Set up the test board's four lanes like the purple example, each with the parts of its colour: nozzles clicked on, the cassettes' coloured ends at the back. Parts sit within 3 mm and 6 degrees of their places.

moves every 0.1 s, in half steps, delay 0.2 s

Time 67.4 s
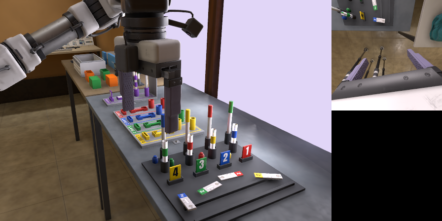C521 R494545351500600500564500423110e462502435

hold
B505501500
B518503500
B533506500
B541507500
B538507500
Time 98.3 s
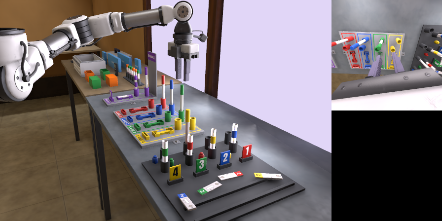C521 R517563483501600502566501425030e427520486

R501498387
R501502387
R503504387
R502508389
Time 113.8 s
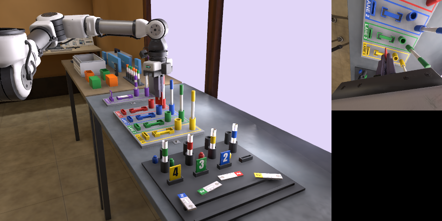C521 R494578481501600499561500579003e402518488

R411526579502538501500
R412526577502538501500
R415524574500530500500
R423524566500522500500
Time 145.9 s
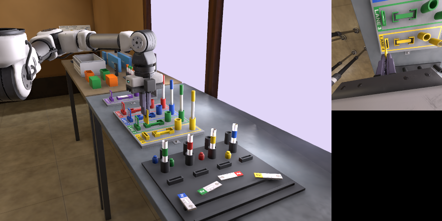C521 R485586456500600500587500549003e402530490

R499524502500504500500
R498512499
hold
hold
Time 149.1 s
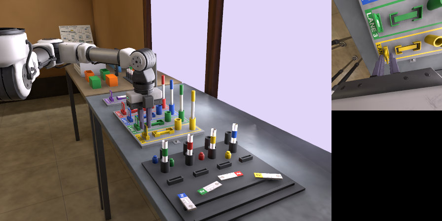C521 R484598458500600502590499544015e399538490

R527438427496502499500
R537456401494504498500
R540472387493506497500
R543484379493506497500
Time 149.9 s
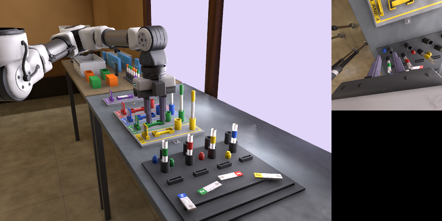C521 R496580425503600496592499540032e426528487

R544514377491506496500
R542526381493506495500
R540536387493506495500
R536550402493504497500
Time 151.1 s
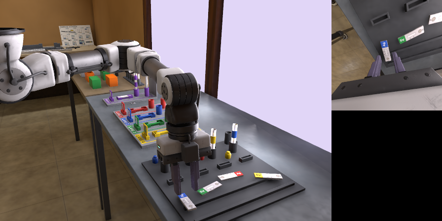C521 R513601374507599485594498533032e470538465

hold
hold
R500506500
R498514499
R498522499
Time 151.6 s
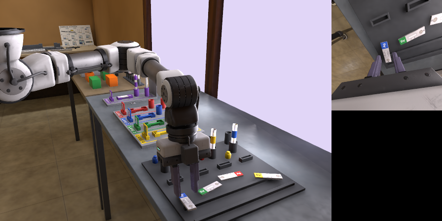C521 R513601374507599485594498533032e470538465

R497528501
R500524500
R500516500
hold
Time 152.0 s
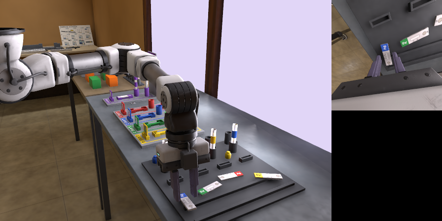C521 R513606374507599485594498533032e470540465

hold
R500500500
R500500500500500500484
hold
R500502500
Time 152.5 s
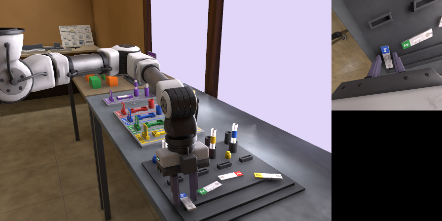C521 R513608374507599485594498533032e470541465

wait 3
R500502500500500500496
hold
hold
R500488500
R502470501
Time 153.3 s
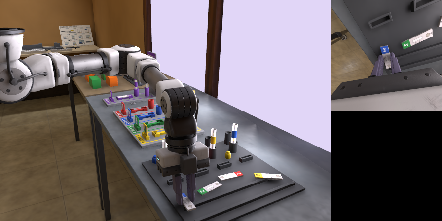C521 R513608374507599485594498533019e470541465

R500442504500502500500
R498420510500506500500e490472509
R494406528500516500500e478464517
R488404547502524501500e462456530
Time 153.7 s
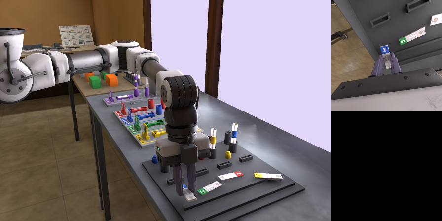C521 R513599375507599485595498532019e469538465

R481418572504530501500e449464538
R476442589504534501500
R474472606504536501500
R471494613506538502500
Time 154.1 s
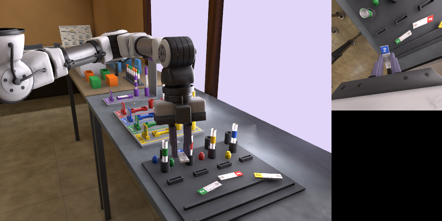C521 R510581386505599485599498515019e462530471

R469506617506538500500
R470514619506538500500
R470518619506538500500
R471518618504538500500
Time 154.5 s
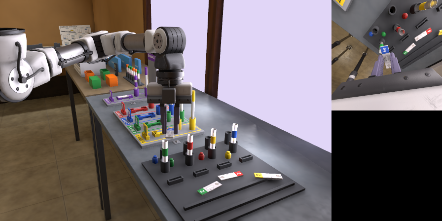C521 R504580410501599488599498488019e444532482

R471516618505540498500
R471516618505540498500
R473516618507538498500
R471518618506538500500
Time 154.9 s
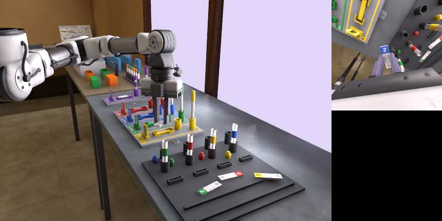C521 R498583435499600491592498460019e425537488

R471518618505540498500
R471518618503540497500
R473516618505538498500
R473516618505538498500
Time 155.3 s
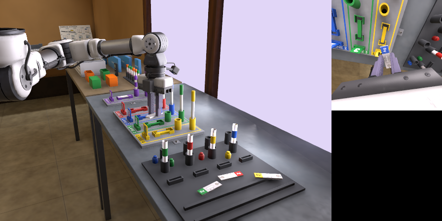C521 R492587459498600495577498437019e409540490

R473516618504538495500e450514496
R473518618504538495500e455516495
R475522608503532497500e465516495
R478528595503524499500
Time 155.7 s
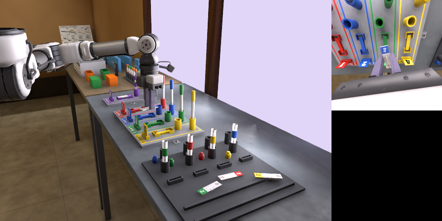C521 R486590484499600498557498418019e397542490

R485540567503514499500
R491550539503508499500
R498542516
R500526504
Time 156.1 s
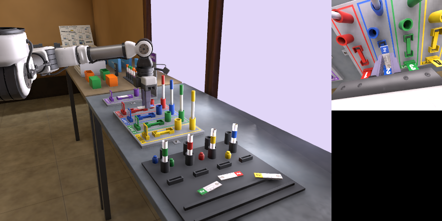C521 R482597502500600499544499410019e392545489

R501514498
R501506498
hold
hold
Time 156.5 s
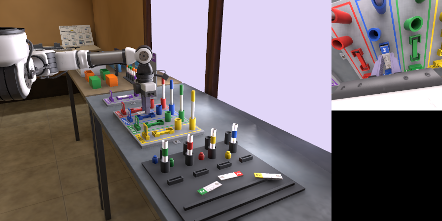C521 R482603503500600500544500410019e392548489

hold
R500502500
R497506501503498499500
R497512501
R500514500
R501514498
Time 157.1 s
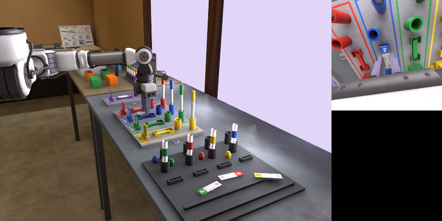C521 R482603503501600500544500410019e392548488

R500510500
hold
hold
hold
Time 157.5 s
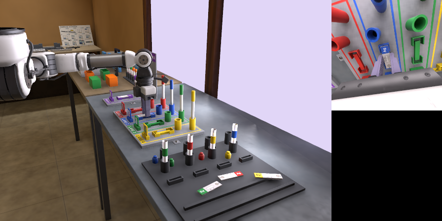C521 R482606503501600501544500410019e391550488

R500500500500500500512
hold
hold
hold
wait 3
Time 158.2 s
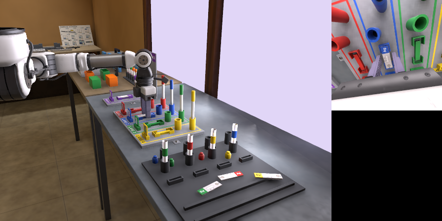C521 R482606503501600501544500410031e391550488

hold
R500488500
R501472496
R511450483500494500500
R523438464500484500500
R539440440500466500500
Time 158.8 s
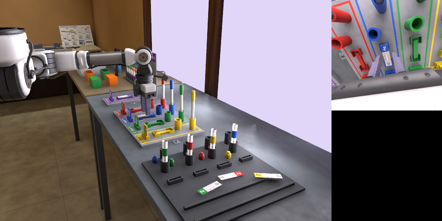C521 R482602502501600501545500411031e391548488

R548450422500446500500
R552462415499436502500e560490506
R551470419499432502500e561490504
R548476420498430499500e559488502
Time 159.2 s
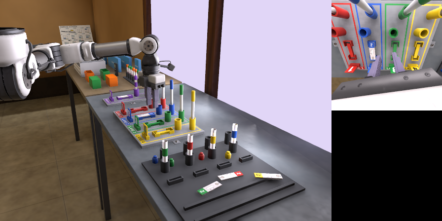C521 R490590489501600501568501427031e398542490

R548478422498428499500e558484499
R548480420500428500500e565488498
R550482421500430500500
R550484421500430500500
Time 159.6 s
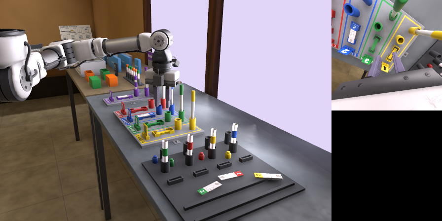C521 R500585472500600501595500469031e410540490

R548482422500430500500
R548484420498428499500
R550486421498428499500
R550490421500430500500
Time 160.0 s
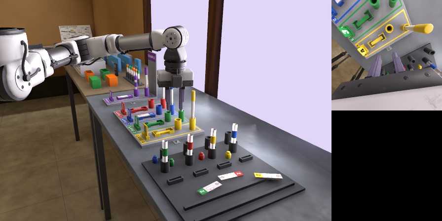C521 R511582456499600501598500519031e425536488

R549492418500430500500
R551494419500430500500
R551496419500430500500
R551500419500428500500
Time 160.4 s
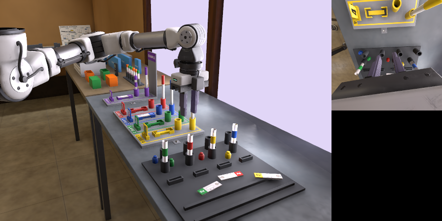C521 R521579439499600501576500564031e441533483

R548504420501428498500e567500460
R548510420501430498500e567502455
R550518421498430499500
R549528425500430500500
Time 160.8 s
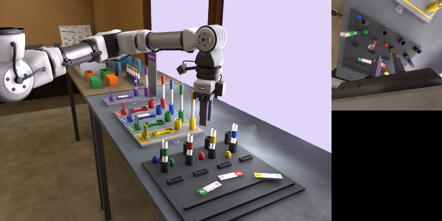C521 R531580422499600500535500594031e456530475

R543540429501434498500
R537554439501442498500
R530564451500454500500
R521568468500468500500
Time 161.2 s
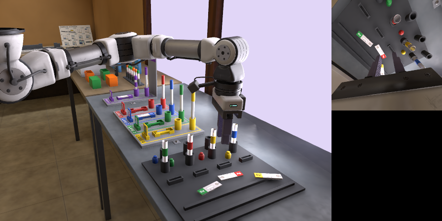C521 R541586406500600500488500599031e469532465

R512566481501482498500
R505546493499492497500
R501528498
R500512500
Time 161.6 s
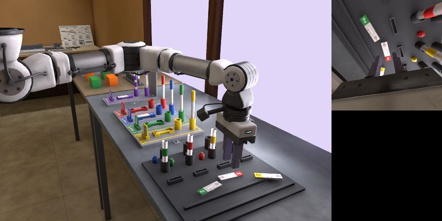C521 R545600400500600500468500595031e475538459

R500506500
R500502500
hold
hold
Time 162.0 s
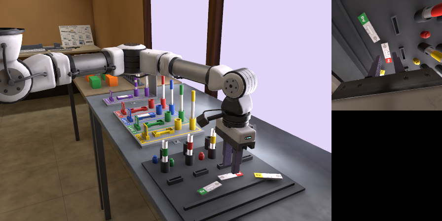C521 R545603400500600500467500595031e475540459

R502506501
R503514499
R503524499
R502528501
R500524500
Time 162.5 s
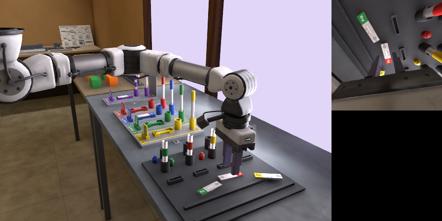C521 R545604400500600499467501595031e475540459

R500516500
R500508500
hold
hold
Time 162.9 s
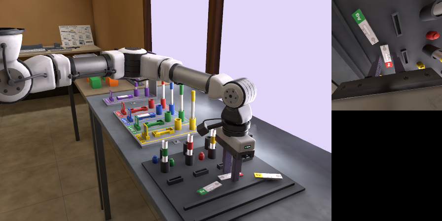C521 R545609400500600500467500595031e476543458

R500500500500500500485
hold
hold
hold
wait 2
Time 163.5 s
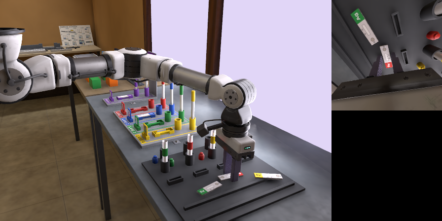C521 R545609400500600500467500595020e476543458

hold
R500502500500500500496
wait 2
R500488500
R500470500
R498442506
R493420512e492468510
R483404528
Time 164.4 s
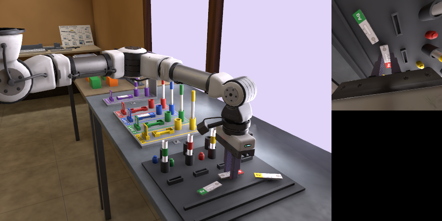C521 R545607400500600499467501595019e475541459

R472404545501498503500
R459422568502496501500
R448446585
R439474601499498502500
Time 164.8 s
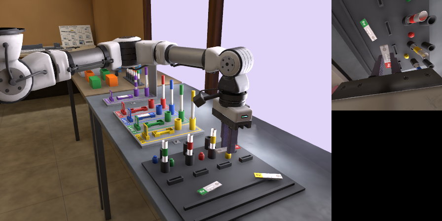C521 R542588406500600500467500594019e471533463

R434492609499496502500
R432508613
R433512611500496500500
R431514610e398518546
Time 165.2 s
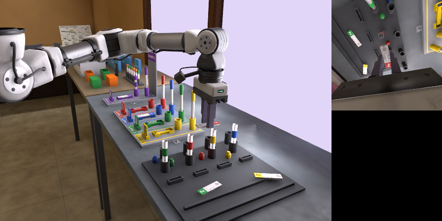C521 R530581425500600500465500594019e454529476

R431514610501496503500
R433516611
R433514611500496500500
R431514610
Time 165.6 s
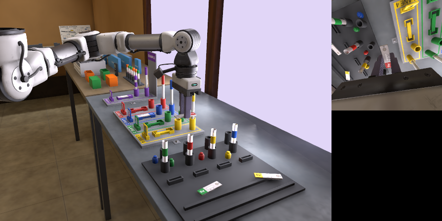C521 R516584449500600500462500593019e433532486

R430514612500496500500
R432514613
R433514611502496501500
R433514611e428512498
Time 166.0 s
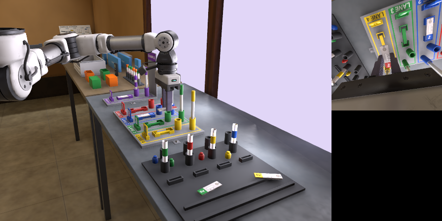C521 R501587472500600500460500592019e412534490

R433514611502496501500e433516495
R433514611
R434514609500496500500
R439520601
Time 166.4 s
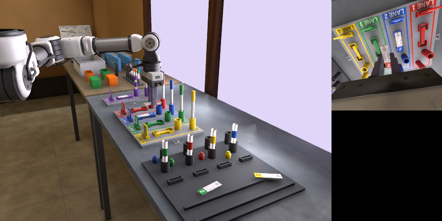C521 R487590496500600500458500591019e397537490

R447526587
R464540559
R480548535
R492542516
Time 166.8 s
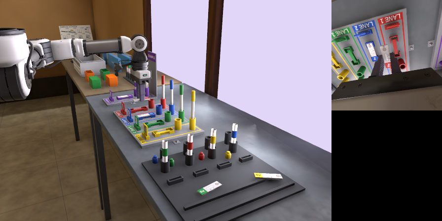C521 R474594517500600500456500590019e388539488

R498526506
R501514498
R501506498
hold
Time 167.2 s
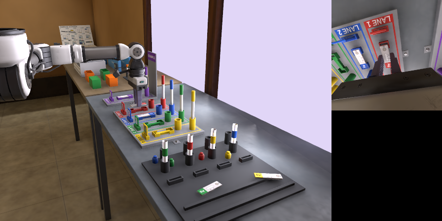C521 R472602522500600500456500590019e387542488

R500500500
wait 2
R500504500
R500506500
R500512500
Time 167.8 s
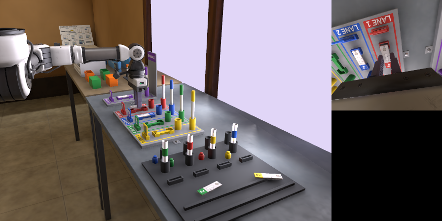C521 R472603522500600500456500590019e387543488

R500514500
R500512500
R499508502
hold
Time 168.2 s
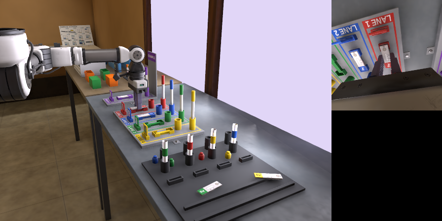C521 R472605522500600500456500590019e387544488

R500502500
hold
hold
R500500500500500500512
hold
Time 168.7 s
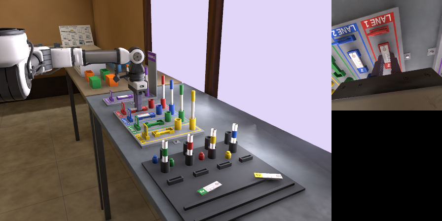C521 R472606522500600500456500590019e387545488

hold
hold
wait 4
R500488500
R501472498
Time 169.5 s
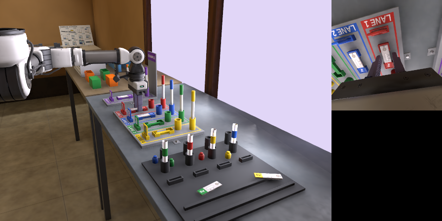C521 R472606522500600500456500590031e387545488

R508452486
R515440467
R528442434500498500500
R541452406e514484503
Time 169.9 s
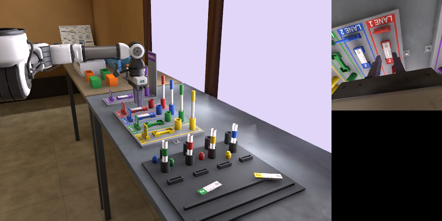C521 R473599520500600500456500590031e387542488

R548468388499496502500
R552476383499496502500
R551482380500496500500
R551480380500496500500
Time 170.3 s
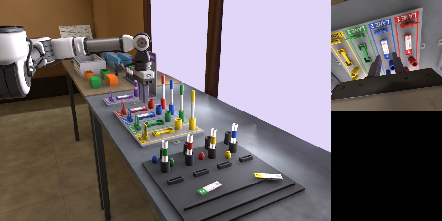C521 R481590500499600501454499589031e390537489

R551480380500496500500
R551480380498496499500
R551480380498496499500
R550480382498496499500
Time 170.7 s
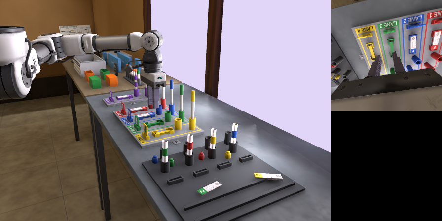C521 R492586475499600501452499588031e401534490

R553482381500494500500e592486491
R553484381e601490484
R553486381500496500500
R551488380498496499500
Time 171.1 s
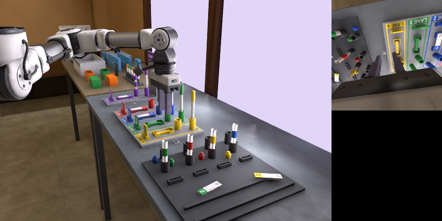C521 R503582450500600501449499586031e418530489

R551494380498496499500
R553498381500496500500
R553506381500496500500
R550514382500496500500e603504439
